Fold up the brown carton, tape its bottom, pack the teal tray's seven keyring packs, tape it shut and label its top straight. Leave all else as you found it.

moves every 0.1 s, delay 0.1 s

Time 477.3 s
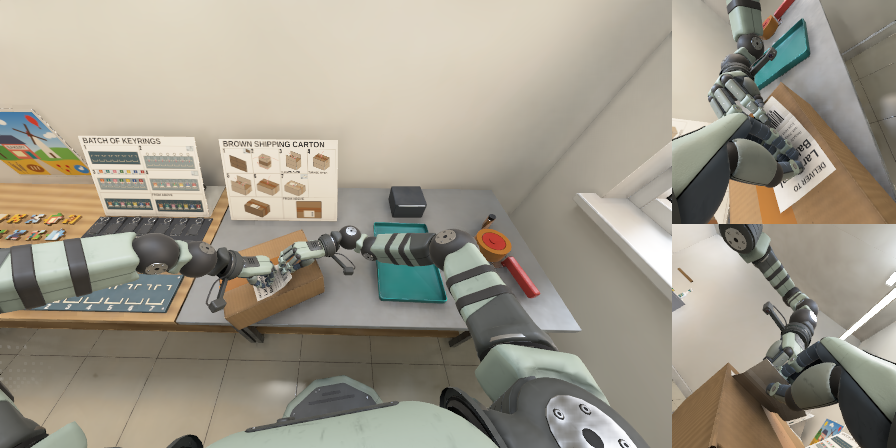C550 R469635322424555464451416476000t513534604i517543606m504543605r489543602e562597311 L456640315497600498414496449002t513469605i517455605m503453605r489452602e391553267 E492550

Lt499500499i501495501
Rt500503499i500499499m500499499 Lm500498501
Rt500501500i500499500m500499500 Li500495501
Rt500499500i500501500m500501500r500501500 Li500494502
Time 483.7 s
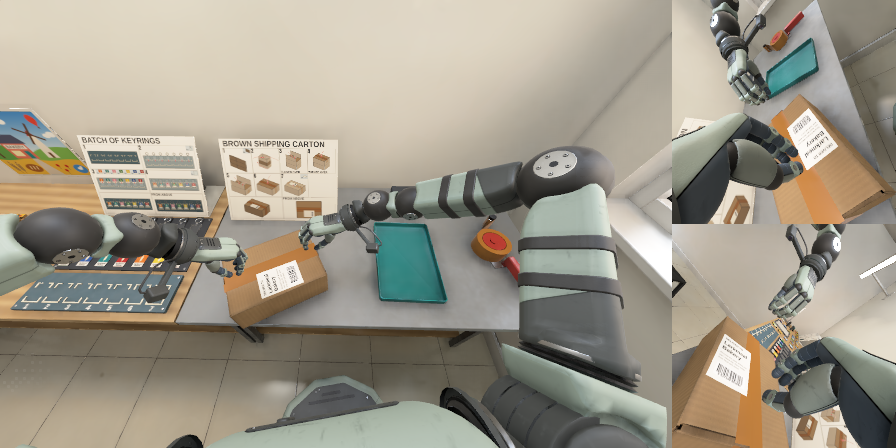C550 R487619332458591496410458492017t512524604i518554606m504554605r489555602e577547305 L445612310497600498414496449007t512470604i518451605m503451605r489450602e385545246 E492550

R516466490t500489500i500511500m500511500r500511500 L489466486t500512500i500489500m500489500r500490500
R523472487t500488500i500511500m500512500r500511500 L482472481t500512500i500489500m500489500r500489500e492508478
R529477484t500488500i500511500m500512500r500511500 L477477477t500512500i500489500m500489500r500488500e488519478
R533479482t500488500i500511500m500511500r500511500 L474480474t500512500i500489500m500489500r500488500e487526480
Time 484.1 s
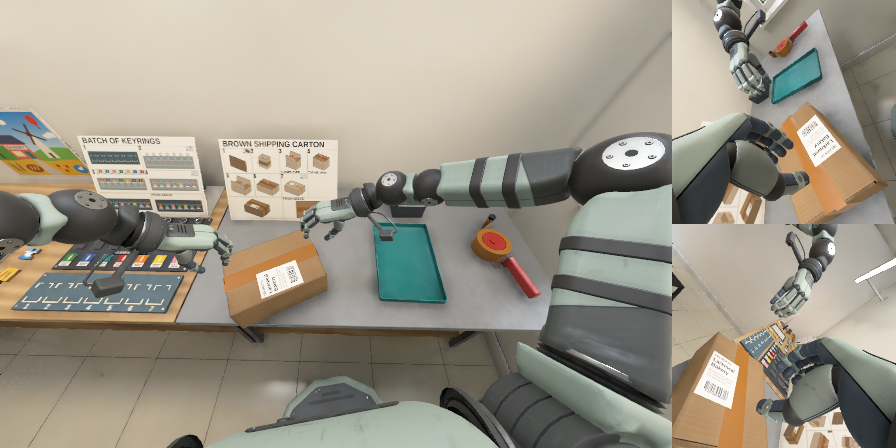C550 R493604329458591497410458492042t512512605i518567606m504567605r489568603e586539297 L440598305497600498414496449034t512484604i518437606m503437605r489438602e382545237 E492550

R533482483t501489500i500510500m500510500r500510500 L474482474t500512500i500488500m500489500r500488500e489525484
R521489488 L484489482t500511500i500489500m500489500r500489500
hold
Rt500499500
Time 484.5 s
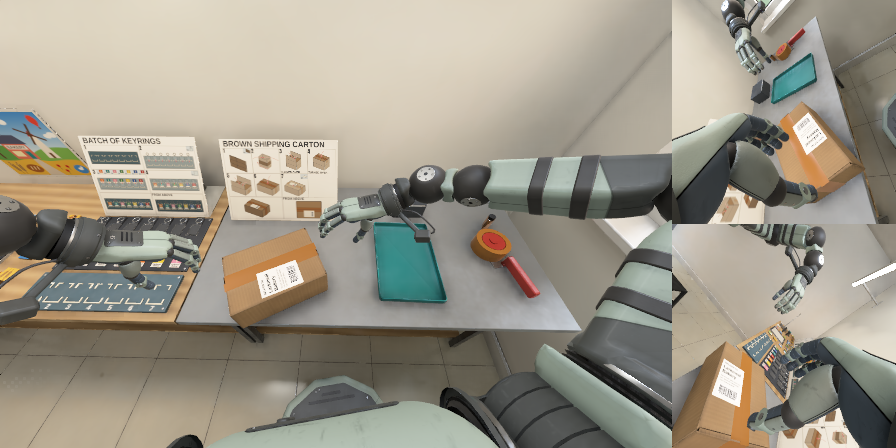C550 R505597323458591497410458492068t513499605i518580606m504580606r489580603e597536287 L430590296497600498414497449062t512498604i518423606m503423605r489423603e378555231 E492550

hold
R501500500
hold
L501499497
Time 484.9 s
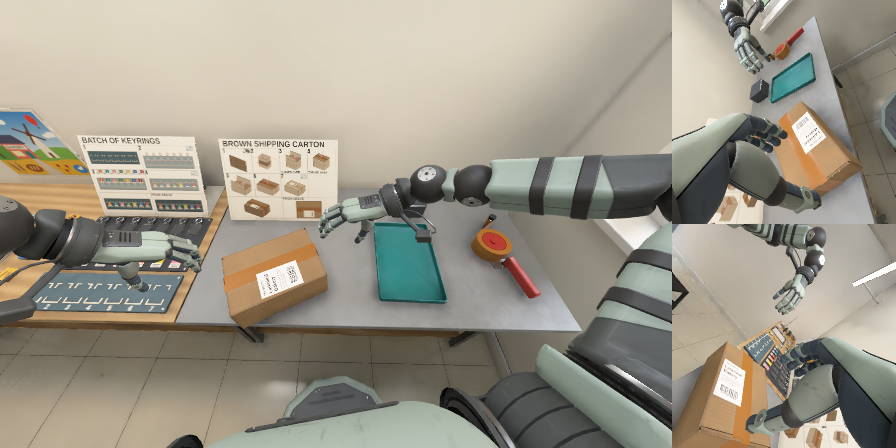C550 R505597323458591496410458492070t513498605i518580606m504581605r489581603e597536287 L430591295497600497414496449070t512502604i518420606m503420605r489419603e378554230 E492550

L500499497
hold
hold
hold
